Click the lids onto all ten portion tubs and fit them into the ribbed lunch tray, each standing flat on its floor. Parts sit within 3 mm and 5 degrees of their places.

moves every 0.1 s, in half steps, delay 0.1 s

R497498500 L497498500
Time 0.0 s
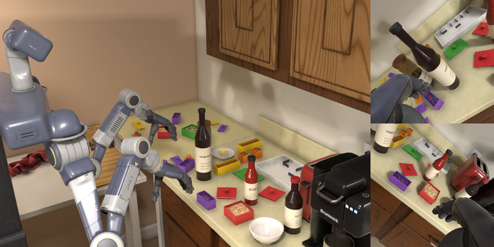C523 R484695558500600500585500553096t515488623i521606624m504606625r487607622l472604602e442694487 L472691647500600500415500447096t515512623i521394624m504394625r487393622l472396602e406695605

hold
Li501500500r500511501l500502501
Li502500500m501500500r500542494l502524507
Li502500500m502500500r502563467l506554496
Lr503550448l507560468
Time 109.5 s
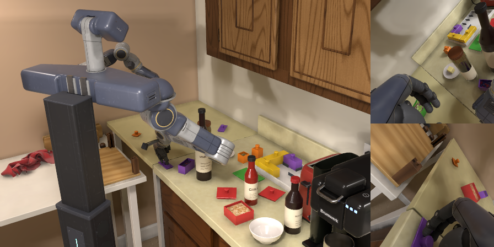C523 R469738697522597513451500587014t515527625i524555626m506556626r490540566l479539560e528686614 L459664713499600500402499480022t515472625i524434625m507435626r490460566l478461560e362642718

R497478498t501511497i499493498m500496498l501500497e507488511
R501460496500502500500r500500497
R507448495500508500500t502510498r500500497l501501497
R515452491500520500500
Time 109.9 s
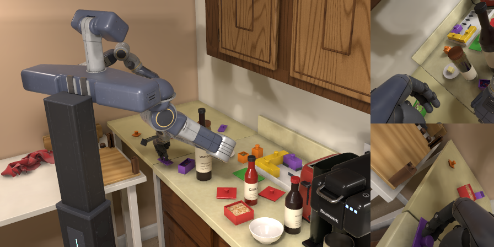C523 R469732697522597512453500588012t514528624i525554626m507557625r490540562l479539557e529684616 L459664713499600500402499480022t515472625i524434626m507435626r490460566l478461560e362642718

R523464487498530499500r500500497l500500498
R527476485498536499500t502512497r500501497l500500498
R528486487500536500500t502513497i498493497m499495498l500500498
R528490487500536500500t503514496r500501498l500501498e491510498
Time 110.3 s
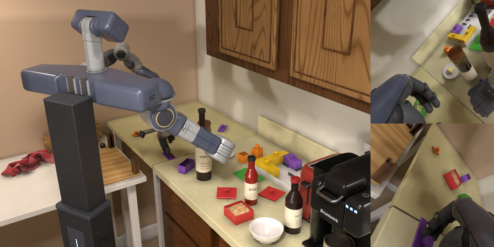C523 R474725695524597506474500597012t514528625i525554626m507557625r490540559l479540553e528686615 L459664713499600500402499480022t515472625i524434625m507435626r490460566l478461560e362642718

R528490487500536497500r500501498
R527490485500536497500l500501499
R528492484500536500500
R528492484500534500500t502509498m500496499r499501499l500501499
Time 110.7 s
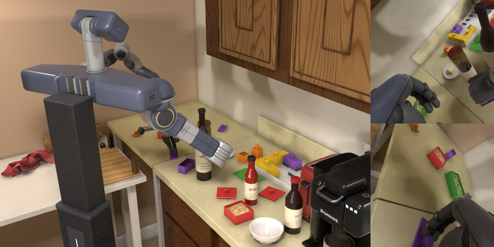C523 R481723692526597499502500600011t515529624i525554626m506556625r490541557l478541552e526688615 L459664713499600500402499480022t515472625i524434626m507435626r490460566l478461560e362642718

R528490487498534499500
R528490487498536499500r500501500e491502511
R528490487498536499500r500501500e493502509
R528490487498534499500e491504508
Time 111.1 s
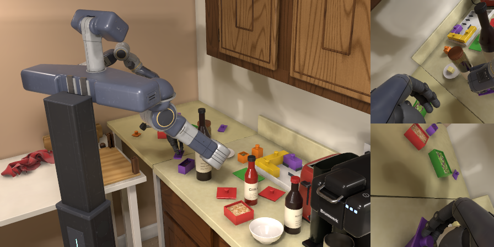C523 R487721689524597492529501596012t515528625i525554626m506556626r490542556l478542551e523691615 L459664713499600500402499480022t515472625i524434626m507435626r490460566l478461560e362642718

R527492485500534500500e491506508
R523496487500528500500
R516498490500520500500
R511502493500514500500
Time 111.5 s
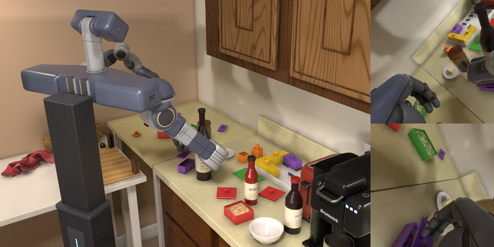C523 R493720686521597486550501587012t515528625i525554626m506556626r490543556l478542551e522692616 L459664713499600500402499480022t515472625i524434626m507435626r490460566l478461560e362642718

R507506495498508499500
R502506497498504499500
hold
hold
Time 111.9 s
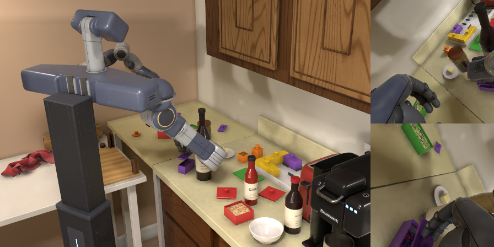C523 R494721685521597484555502583012t515528625i525554626m506556626r490543556l478542551e521693616 L459664713499600500402499480022t515472625i524434625m507435626r490460566l478461560e362642718

hold
R501500498503506500500
R504504501506512499500
R503512500506510499500
R501522498503506500500
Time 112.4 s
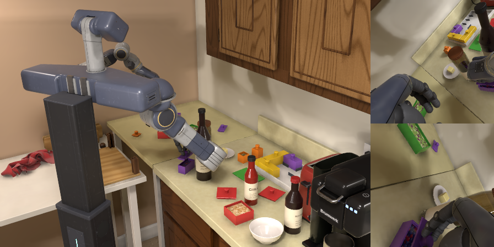C523 R494721686520597485559500581012t515528625i525554626m506556626r490543556l478542551e520693616 L459664713499600500402499480022t515472625i524434625m507435626r490460566l478461560e362642718

R502524497
R500520497
R500514497
R501510498
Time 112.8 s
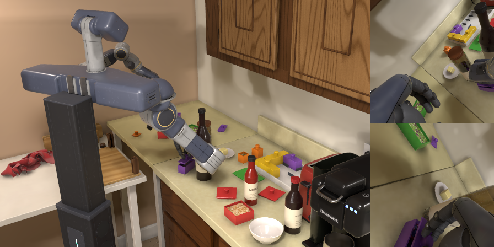C523 R495726686520597486561499579012t515528625i525554626m506556626r490543556l478542551e519695614 L459664713499600500402499480022t515472625i524434626m507435626r490460566l478461560e362642718

R501510498
R500508497
R500508497
R500510497
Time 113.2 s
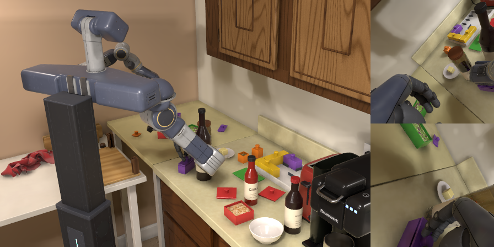C523 R495729686520597486561499579012t515528625i525554626m506556626r490543556l478542551e518696613 L459664713499600500402499480022t515472625i524434626m507435626r490460566l478461560e362642718

hold
hold
R500512497t502512497i497492497m500497498e503498500
R500520497t502514497i497491497m500496498e502500497
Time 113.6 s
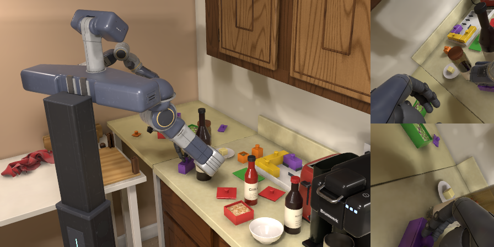C523 R495729686520597486561499579012t515528625i525553626m506556626r490543556l478542551e518696613 L459664713499600500402499480022t515472625i524434625m507435626r490460566l478461560e362642718

R498528496t502514497m500497499e498504493
R499532494t501514496i498494498m500496498
R498534493
R499536492
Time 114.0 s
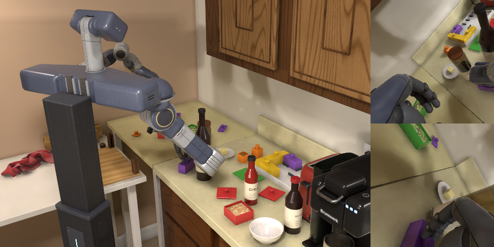C523 R495730687520597488561497579011t514526625i523550625m506554625r490543556l478542551e518696613 L459664713499600500402499480022t515472625i524434625m507435626r490460566l478461560e362642718

R499538492
R499536492
R497526490
R497516490
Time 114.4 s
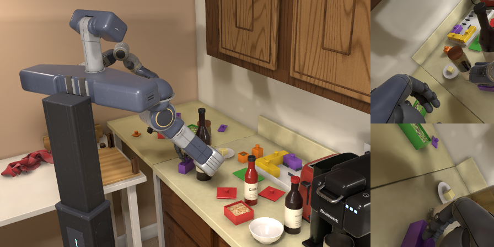C523 R495730687520597488561497579011t513525624i523550624m506554624r490543556l478542551e518696613 L459664713499600500402499480022t515472625i524434625m507435626r490460566l478461560e363642718

R499504492
R499492492
R499480492
R498470493
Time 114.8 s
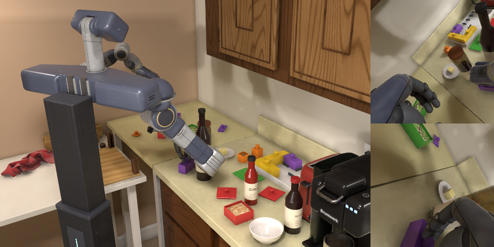C523 R495730686520597486561499579011t514527624i523551625m506555625r490543556l478542551e518696613 L459664714499600500402499480022t515472625i524434626m507435626r490460566l478461560e363642718

R498468496t501509498i499495498
R501468498e508486516
R500474500t501510498e509488515
R498482499t502512498i499494498e503494510
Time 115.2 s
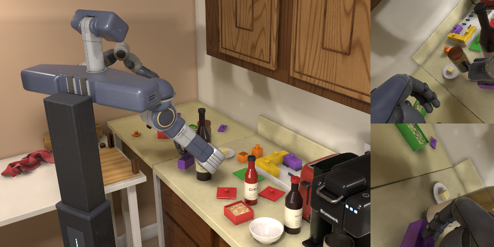C523 R495723686520597486561499579012t514527624i524552625m507556625r490543556l478542551e519694615 L459664713499600500402499480022t515472625i524434625m507435626r490460566l478461560e362642718

Rt502513497m499495497e502496504
Ri498493497m499494497
hold
hold
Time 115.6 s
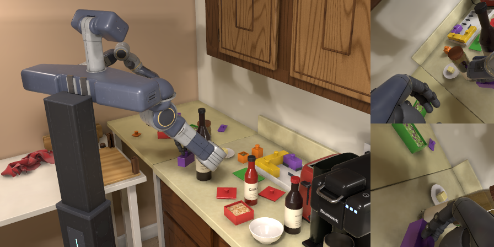C523 R495721686520597486561499579011t514528625i524552625m506556625r490543556l478542551e520693617 L459664713499600500402499480022t515472625i524434625m507435626r490460566l478461560e362642718

hold
hold
hold
R500500497
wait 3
R501498496500496500500
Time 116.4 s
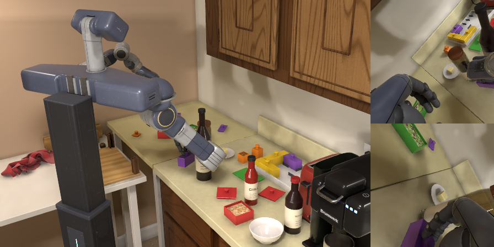C523 R495721686520597486561499579011t514528625i524552625m506556625r490543556l478542551e520693616 L459664713499600500402499480022t515472625i524434626m507435626r490460566l478461560e362642718

R502496494500492500500
R500494490502488501500
R498494483502482501500
R491500473500476500500
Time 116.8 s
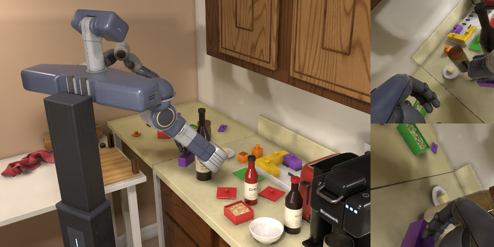C523 R495721685521597488555499584011t514528625i524552625m506556625r490543556l478542551e521693614 L459664713499600500402499480022t515472625i524434626m507435626r490460566l478461560e362642718

R485504468500470500500
R483502466500468500500
R485498470502470501500e525488459
R489494479502470501500
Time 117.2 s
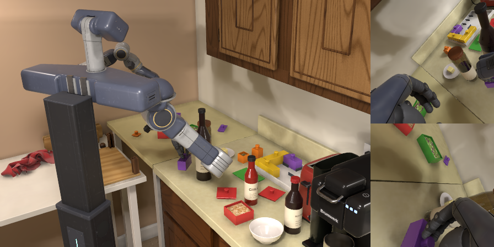C523 R492721678523597493535499594011t514528625i524552625m506556625r490543556l478542551e524693605 L459664713499600500402499480022t515472625i524434626m507435626r490460566l478461560e362642718

R495488486500470500500
R501476496500470500500
R503464502500470500500
R503444512502472501500
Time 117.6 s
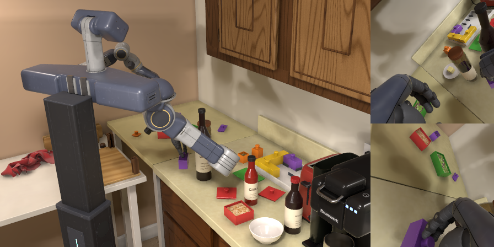C523 R492717677524597499512498599011t514528625i524552625m506556625r490543556l478542551e530689598 L459664713499600500402499480022t515472625i524434626m507435626r490460566l478461560e362642718

R504424521502476501500e529458528
R502410527500486500500t500512497i498492497e528452555
R497402530e518452575
R497400530502502501500e508448580
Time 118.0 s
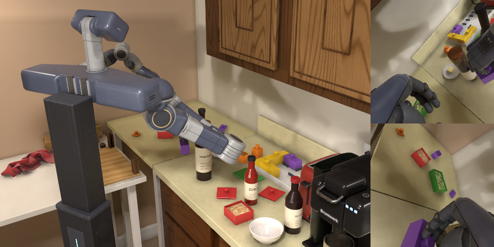C523 R492700682524597503497498600011t514528625i524551625m506556625r490543556l478542551e536680604 L459664713499600500402499480022t515472625i524434626m507435626r490460566l478461560e362642718

R499400530502508501500e507442579
R509402527500514500500e503438574
R521404524500518500500e503438558
R545418520503520500500e514432524
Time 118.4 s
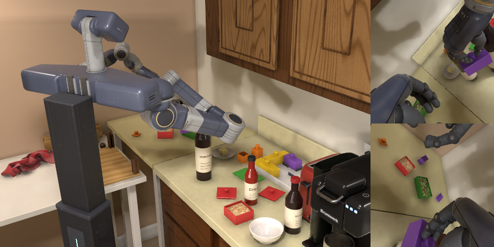C523 R494678689523597501505497600011t513527624i524551625m506556625r490543556l478542551e538667622 L459664713499600500402499480022t515472625i524434625m507435626r490460566l478461560e362642718

R567436515501522498500e526432493
R586458504500524500500e525458471
R595478496502524501500e521490458
R600500489503522500500t502513497e518508448
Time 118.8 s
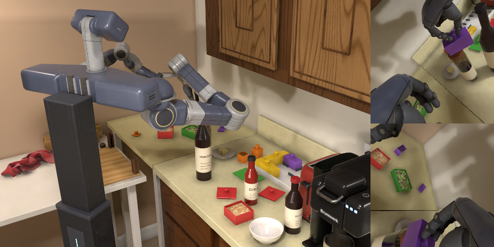C523 R509666692523597498522497598011t513527624i524551625m506556625r490543556l478542551e542654622 L459664713499600500402499480022t515472625i524434626m507435626r490460566l478461560e362642718

R600512487501520498500e516516444
R596522481500520500500e510522445
R591530478501522498500e507526442
R589538473501520498500e502526446
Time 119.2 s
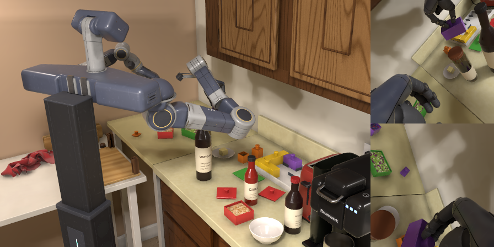C523 R531670689522597495537496593011t513527625i524551625m506556625r490543556l478542551e546657610 L459664713499600500402499480022t515472625i524434625m507435626r490460566l478461560e362642718

R586540471500520500500e499530446
R585544470501520498500e495530451
R583548469501520498500e491532457
R582548467500520500500e484542465
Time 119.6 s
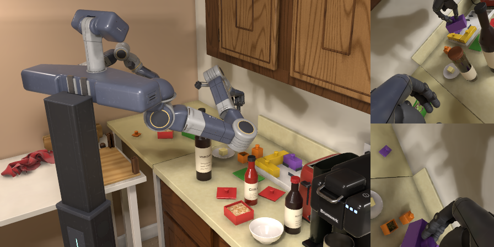C523 R551680683521597492551496586011t513527625i524551625m506556625r490543556l478542551e546664597 L459664713499600500402499480022t515472625i524434626m507435626r490460566l478461560e362642718

R580550466500520500500e483538466
R578550465501520498500e486528466
R578550465501520498500e488522470
R578548465501520498500t503513497e489520476
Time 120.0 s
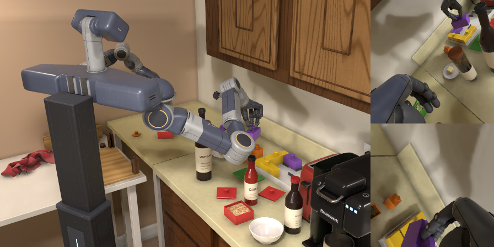C523 R569691676520597489564496577011t513527625i524551625m506556625r490543556l478542551e542672589 L459664713499600500402499480022t515472625i524434626m507435626r490460566l478461560e362642718

R581544465501518498500e490514480
R584540464501518498500e494508488
R587534467501520498500e498502496
R589530468501520498500e501498506
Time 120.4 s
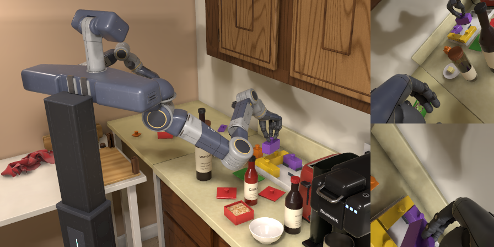C523 R588702668518597487575495566011t514527625i524551625m506555625r490543556l478542551e540675584 L459664713499600500402499480022t515472625i524434625m507435626r490460566l478461560e362642718

R590526469501520498500e506492512
R589526471501522498500e510488520
R588524472501522498500e510486526
R574522477501518498500e509486527
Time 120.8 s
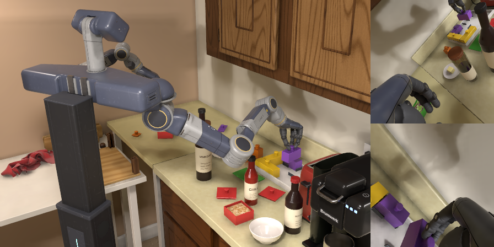C523 R609709661515598484584495553011t514527625i524551625m506555625r490543556l478542551e541674586 L459664713499600500402499480022t515472625i524434625m507435626r490460566l478461560e362642718

R559518480500514497500e509486525
R540516488500510497500
R523512493501506498500
R510504497
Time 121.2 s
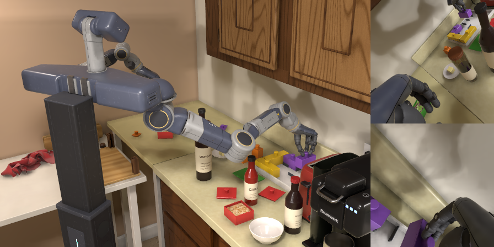C523 R621714657514597482589495545011t514527625i524551625m506555625r490543556l478542551e543671591 L459664713499600500402499480022t515472625i524434625m507435626r490460566l478461560e362642718

hold
hold
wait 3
R496496499
R494494501
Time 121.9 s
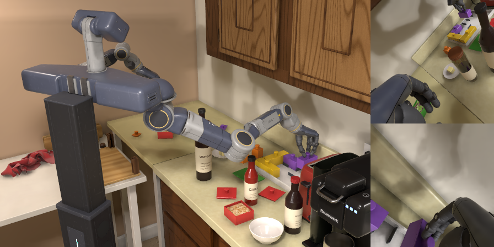C523 R622714657514597483589495544011t514527625i524551625m506555625r490543556l478542551e543671592 L459664713499600500402499480022t515472625i524434625m507435626r490460566l478461560e362642718

hold
R496496499
hold
hold
R496508499500504500500
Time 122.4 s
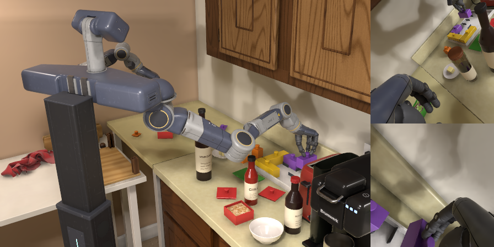C523 R622714657515597483589494544011t514527625i524551625m506555625r490543556l478542551e543671592 L459664713499600500402499480022t515472625i524434625m507435626r490460566l478461560e362642718

R494520498501506498500
R494524498
R496522499
R496524499
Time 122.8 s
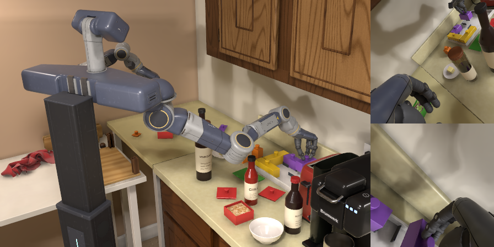C523 R621719657515597483591494542011t514527625i524551625m506555625r490543556l478542551e542673592 L459664713499600500402499480022t515472625i524434625m507435626r490460566l478461560e362642718

R497524498
R498520499
R497516500
R497508500
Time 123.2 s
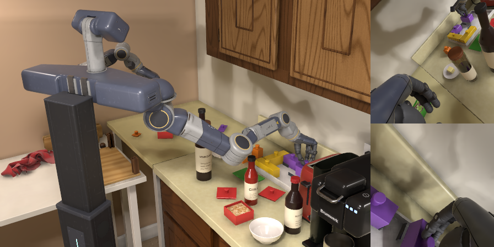C523 R621724657515597483591494542011t514527625i524551625m506555625r490543556l478542551e541675593 L459664713499600500402499480022t515472625i524434625m507435626r490460566l478461560e362642718

R497502498
R498500499
R500502500
R499504502
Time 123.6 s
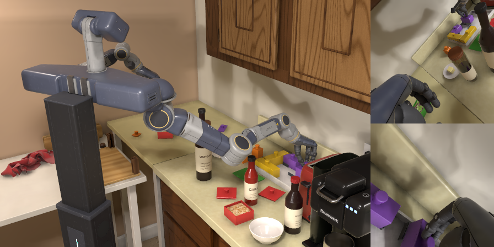C523 R622726657515597483591494542011t514527625i524551625m506555625r490543556l478542551e540676593 L459664713499600500402499480022t515472625i524434625m507435626r490460566l478461560e362642718

R500506500
R498506499
R498506499
R497504500
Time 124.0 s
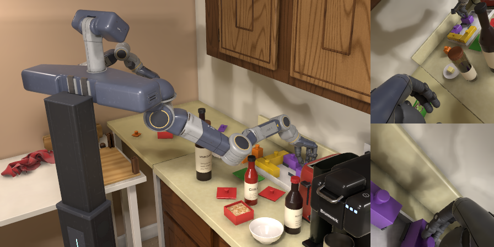C523 R622727658515597483591494542011t514527625i524551625m506555625r490543556l478542551e540676594 L459664713499600500402499480022t515472625i524434625m507435626r490460566l478461560e362642718

R496502499
R496504499
R498506499
hold
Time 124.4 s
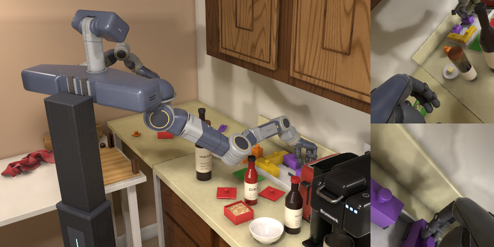C523 R622729658515597483590494542011t514527625i524551625m506555625r490543556l478542551e540676594 L459664713499600500402499480022t515472625i524434625m507435626r490460566l478461560e362642718

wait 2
Rt501509498i498494497m500496498
Rt500503499i499498499m500499499
Rt500499500i500501500m500501500
Rt500498500i500502500m500502500
Rt501497500i500504500m500503500
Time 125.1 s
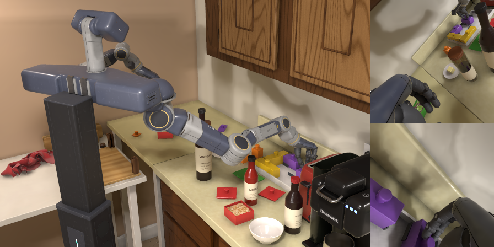C523 R622729658515597483591494542013t513526624i524552625m506557625r490543556l478542551e540676595 L459664713499600500402499480022t515472625i524434625m507435626r490460566l478461560e362642718

Rt501496500i500505500m500504500
Ri500514500m500507500r500499502l500498504
Rt502497500i500511500r500498506l500499503
Rr500499504l501498506
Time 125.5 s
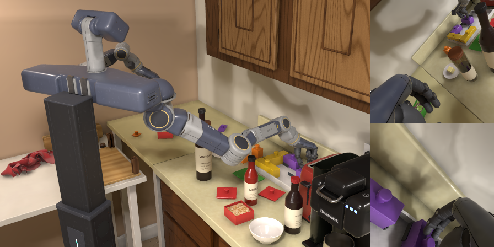C523 R622729658515597483590494542023t513524624i524562625m506563625r490542558l478540553e540676595 L459664713499600500402499480022t515472625i524434626m507435626r490460566l478461560e362642718

Rt503498501m500502501l501499504
Rt503498501r500500502l500500503
Rl500500502
Rr500500502
Rr500500502
Rr500500502l501500501
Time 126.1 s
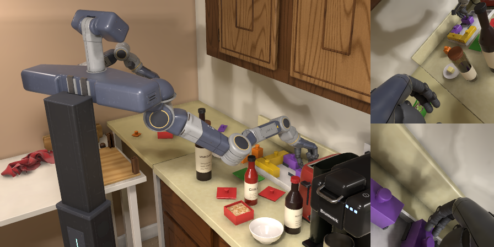C523 R622729658515597483590494542026t514524624i524566625m506566625r490541563l478539559e540676595 L459664713499600500402499480022t515472625i524434626m507435626r490460566l478461560e362642718

Rt503498501r500500502
hold
Rr500499501
Rt504498500r500499501
R496492499
R496480499
R496462499t500501500e509482495
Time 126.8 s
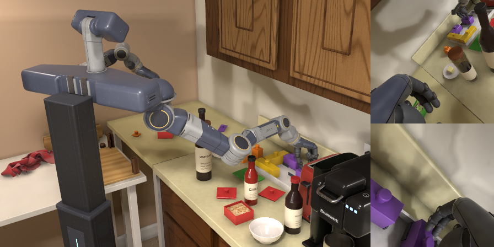C523 R622728658514597483590494542028t518523625i524566625m506566625r490540566l479539559e540676594 L459664713499600500402499480022t515472625i524434626m507435626r490460566l478461560e362642718

R492448504t498504500
R478436521502500501500t497506500
R461434543505500504500
R448448563506498505500
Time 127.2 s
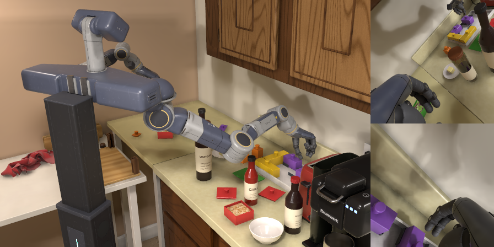C523 R619716661514598484591494542024t516527625i524566625m506566625r490540566l479539559e542673593 L459664713499600500402499480022t515472625i524434625m507435626r490460566l478461560e362642718

R440468573505496507500
R437482577507496508500e501492541
R436488575508498506500e499492540
R436492575508496506500
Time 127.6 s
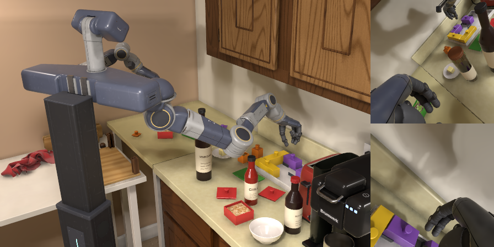C523 R606710678509599489590496544022t515529625i524566625m506566625r490540566l479539559e542671600 L459664713499600500402499480022t515472625i524434625m507435626r490460566l478461560e362642718

R435494576508496506500
R435500576507498508500
R436504575507498508500
R438512576508496506500e486496550
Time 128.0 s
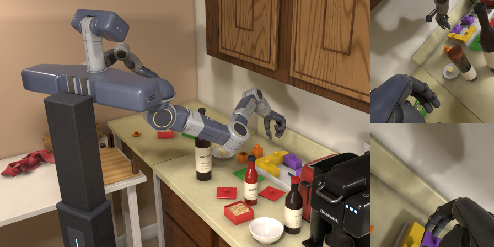C523 R591710695504600495589499546022t515529625i524566625m506566625r490540566l479539559e540671610 L459664713499600500402499480022t515472625i524434626m507435626r490460566l478461560e362642718

R442522571506496505500
R452530554505498504500
R465538538505498504500
R481536521
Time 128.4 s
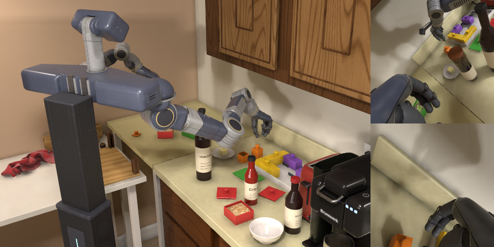C523 R580716710501600499588500547022t515529625i524566625m506566625r490540566l479539559e537671620 L459664713499600500402499480022t515472625i524434626m507435626r490460566l478461560e362642718

R491528505
R496516499
hold
hold
